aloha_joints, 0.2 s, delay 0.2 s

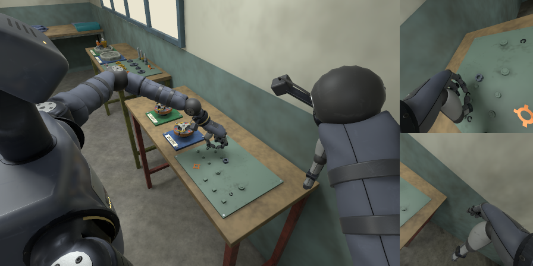R joints 101 60 -63 111 -101 98 -133, 506 -275 356, 0 0 -100, 100 0 0, 96, tips 15 -12 123, 21 106 124, 4 106 125, -13 107 122, -28 104 102. L joints 90 47 -111 91 85 -33 8, 605 190 37, 0 0 -100, -77 63 0, 2, tips 17 -34 107, 20 -57 108, 7 -45 63, -10 -42 57, -22 -42 51. Torso joints 703. Base. Camera 131 -389 672, 45 67 -60, 83 -56 0
[1.576, 0.822, -1.929, 1.586, 1.479, -0.574, 0.133, 0.02, 0.017, -0.034, 0.107, 0.020, -0.057, 0.108, 0.007, -0.045, 0.063, -0.010, -0.042, 0.057, -0.022, -0.042, 0.051, 1.756, 1.050, -1.108, 1.938, -1.757, 1.704, -2.322, 1.00, 0.015, -0.012, 0.123, 0.021, 0.106, 0.124, 0.004, 0.106, 0.125, -0.013, 0.107, 0.122, -0.028, 0.104, 0.102, 0.703, 0.000, 0.000, 0.000]

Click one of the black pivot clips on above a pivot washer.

[1.639, 1.059, -1.867, 1.656, 1.768, -0.704, -0.296, 0.00, 0.019, -0.043, 0.103, 0.020, -0.049, 0.104, 0.007, -0.045, 0.062, -0.010, -0.042, 0.057, -0.022, -0.042, 0.051, 1.758, 1.051, -1.110, 1.936, -1.756, 1.703, -2.323, 1.00, 0.015, -0.012, 0.123, 0.021, 0.106, 0.124, 0.004, 0.106, 0.125, -0.013, 0.107, 0.122, -0.028, 0.104, 0.102, 0.703, 0.000, 0.000, 0.000]
